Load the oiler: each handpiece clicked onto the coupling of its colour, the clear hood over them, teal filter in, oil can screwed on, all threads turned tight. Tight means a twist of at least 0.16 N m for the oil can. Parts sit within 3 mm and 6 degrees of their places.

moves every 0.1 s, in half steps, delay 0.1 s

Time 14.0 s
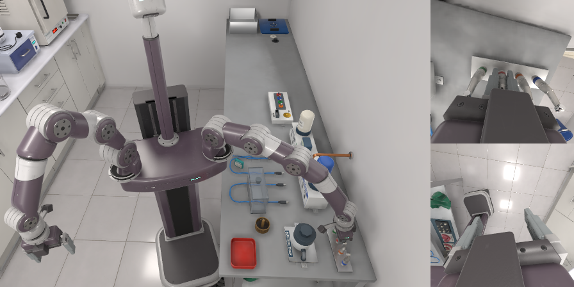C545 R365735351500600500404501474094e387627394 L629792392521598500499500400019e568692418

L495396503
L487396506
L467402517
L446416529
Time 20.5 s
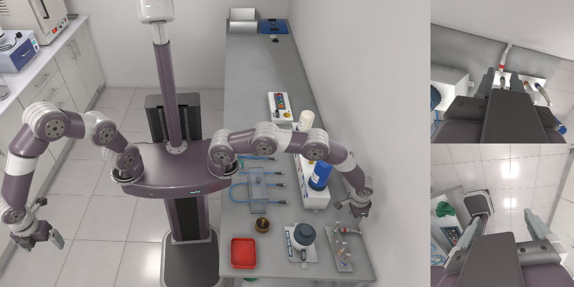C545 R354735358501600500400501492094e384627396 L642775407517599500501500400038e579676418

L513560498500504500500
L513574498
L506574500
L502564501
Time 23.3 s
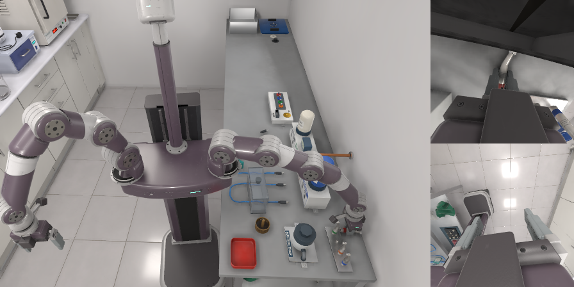C545 R354735358501600500400501492094e384627396 L644801407517599500499501400018e581701418

L493416502
L495392503
L495376503500498500500
L487374506500494500500
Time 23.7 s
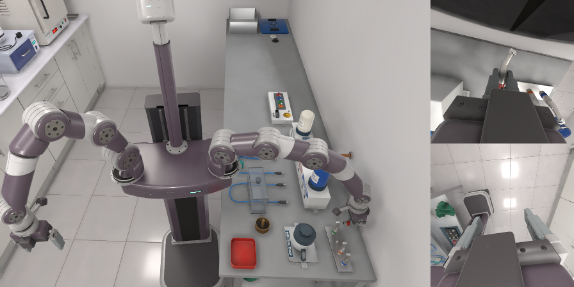C545 R354735358500600500400500492094e384627396 L644783407518598500499500400018e581685418

L455396523499476502500
L419422541499456502500
L390452554499440502500
L379468559501430503500
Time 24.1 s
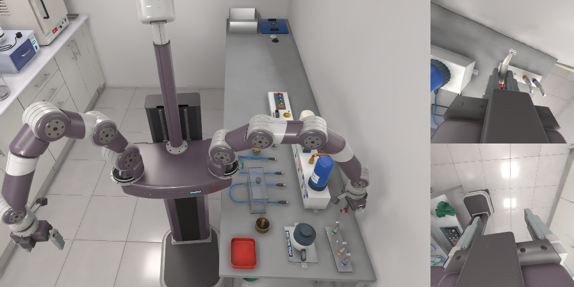C545 R354735358500600500400500492094e384627396 L633764412518598503521499402018e574662420

L375482560501424503500
L378488559501424503500
L380492557499428502500
L387494556499434502500
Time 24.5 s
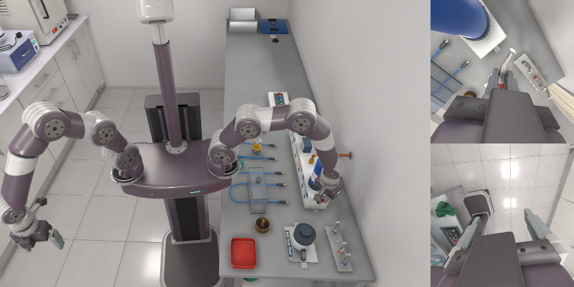C545 R354735358500600500400500492094e384627396 L605760425513598512571499430018e560645425

L400496547502448501500
L419498536502462501500
L443500527501474503500
L464500520501484503500
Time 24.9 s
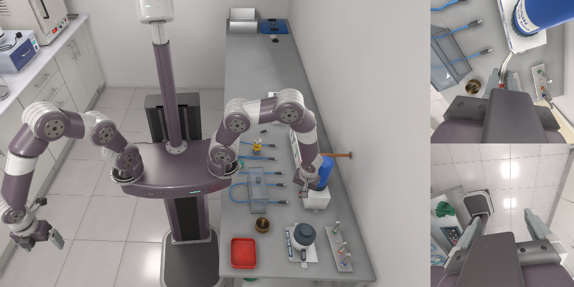C545 R353735358501600500400501492094e384627396 L589760432509598515588499452018e554641427

L482500509
L495498503500498500500
hold
hold
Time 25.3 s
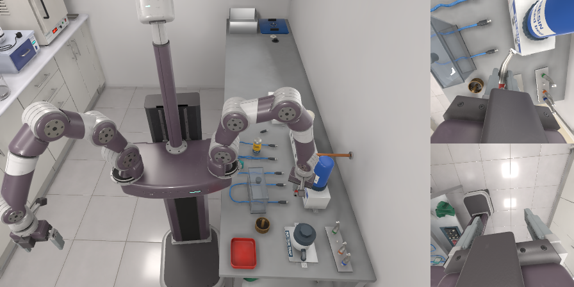C545 R354735358501600500400501492094e384627396 L586760434508598516590500457018e552640428

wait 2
B493500505
B482500513
B468500522
B456500530
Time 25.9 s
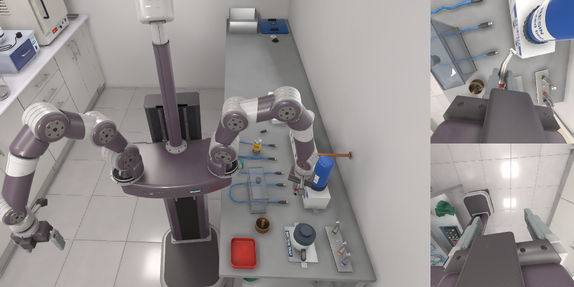C545 R355736358501600501401501490094e385627400 L585760440507598517591500459018e552640439

B446500537
B440500542
B435500545
B434499546
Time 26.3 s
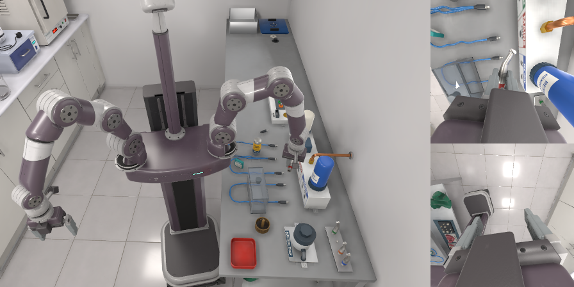C545 R363735373501600500402500479094e388627416 L583760479505599516595500469018e550640474

B436499545
B441499542
L496498499 B447500537
B457500530
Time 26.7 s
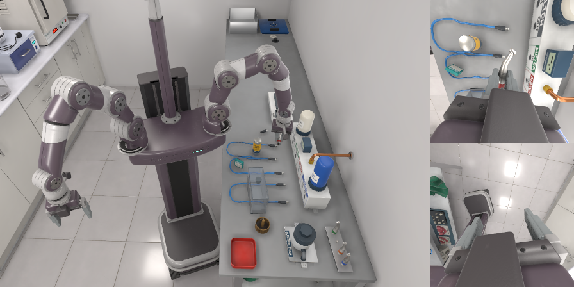C545 R370735386500600500405500468094e390627429 L576760516504599517598500480018e545640502

B469500522
B483500512
B492501506
B491506508
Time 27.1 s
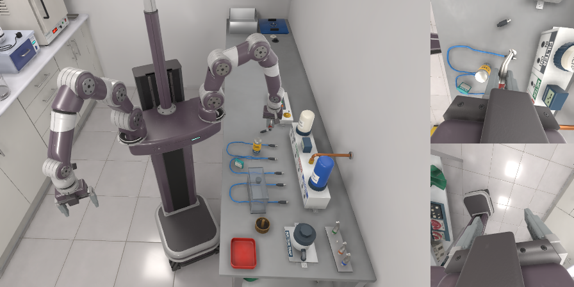C545 R373735395501600500408500462094e390627439 L569760539503599517599500487018e539640523

B481513516
B469520526
B459525534
B451529541
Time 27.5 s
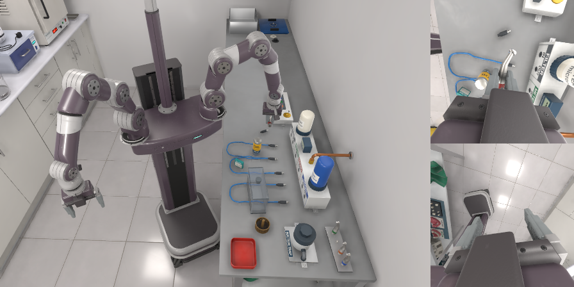C545 R381736399501600501410501457094e397627450 L570760554501598518600500492018e540640543

B445532545
B443533547
B444533546
B448531544
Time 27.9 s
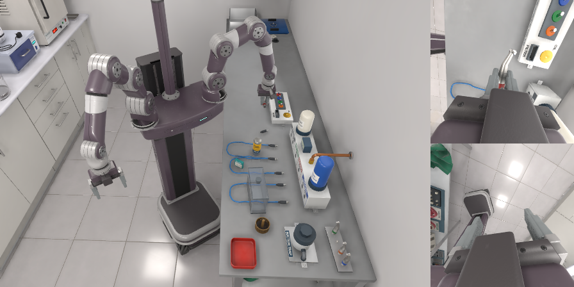C545 R397735417500600500415500447094e406627465 L567760593499598517600500504018e539640572

B453528539
B461524533
B471518525
B482511516
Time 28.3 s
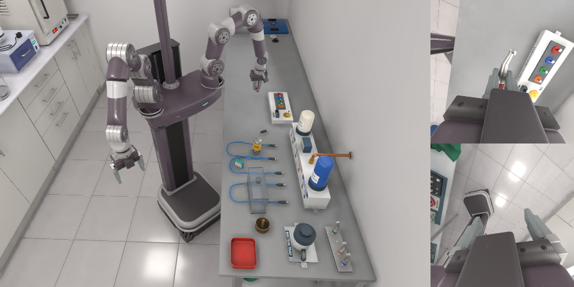C545 R412734438500600500423500437094e415627486 L558760633497599517599500516018e533640611

B492504507
hold
hold
hold
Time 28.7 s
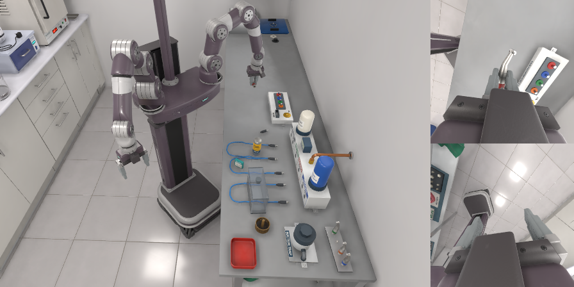C545 R414735440500600500424501435094e416627488 L556760638497598517598500518018e532640614

hold
hold
hold
hold
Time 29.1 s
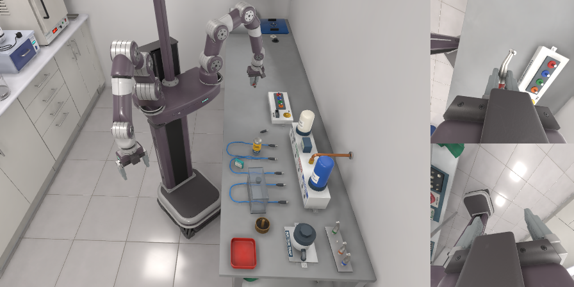C545 R414735440500600500424501435094e416627488 L557760638497598517598500518018e532640614

hold
L501508515500490500500
L505520535500478500500
L510536558500458500500
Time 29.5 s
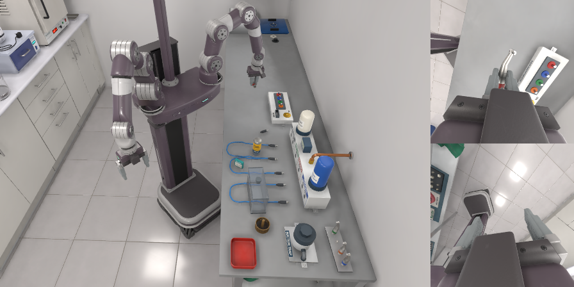C545 R414735440500600500424501435094e416627488 L557760639496598517598500520018e533641615

L514546574501440498500
L514550580503428499500
L514548580503422499500
L513546576502420501500
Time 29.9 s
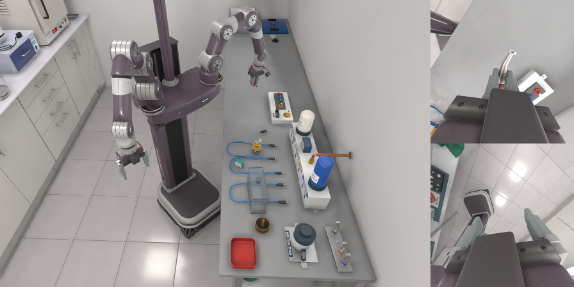C545 R414735440500600500424501435094e416627488 L559770653490599514583500556018e538652625

L512546573503420499500
L514548574503420499500
L515548576503420499500
L516550581503424499500
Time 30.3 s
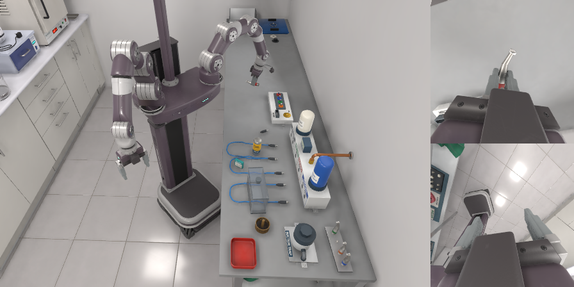C545 R414735440501600500424501435094e416627488 L562781670483598505531501595018e541671640

L514552578503432499500
L510556558503454499500
L506554533503476499500
L502544513
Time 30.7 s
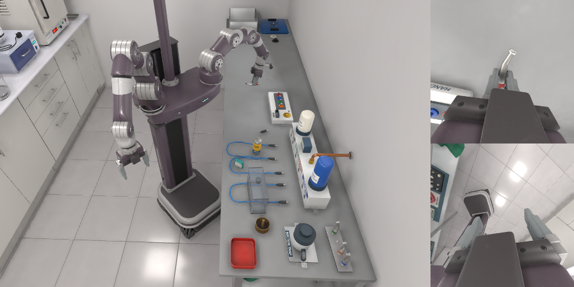C545 R414735440500600500424501435094e416627488 L564791683482598498493501600018e541686647

L501530503
L500514500
hold
hold
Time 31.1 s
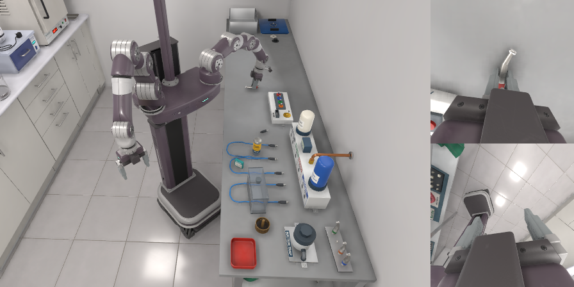C545 R414735440500600500424501435094e416627488 L564799685483598498489500599018e541695648

hold
L499500497
L501502498
L501504498
L500506500
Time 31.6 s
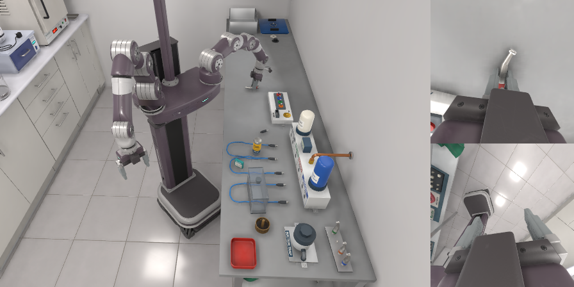C545 R414735440500600500424501435094e416627488 L565799685483599498489500599018e541695648

L498508499
L498508499
L498508499
L498498499
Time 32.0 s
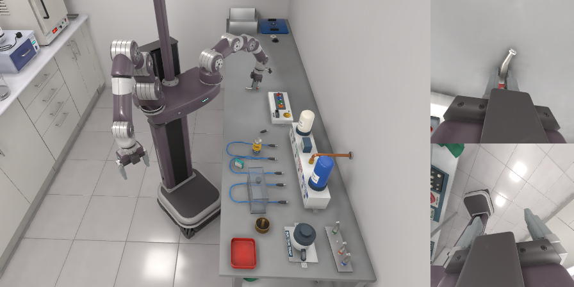C545 R414735440500600500424501435094e416627488 L565801685483599498489500599018e541697648

hold
hold
hold
hold
